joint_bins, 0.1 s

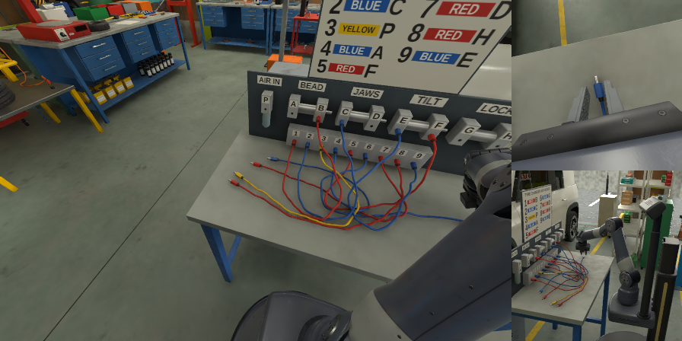R joints 30 33 80 -37 51 73, 478 -366 44, 5 -57 -82, -99 -10 1, 27. Torso joints 325. Base. Camera 17 176 531, 66 20 -73, 29 -96 0

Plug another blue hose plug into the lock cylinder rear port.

128 130 129 126 126 131 62 128 128 128 128
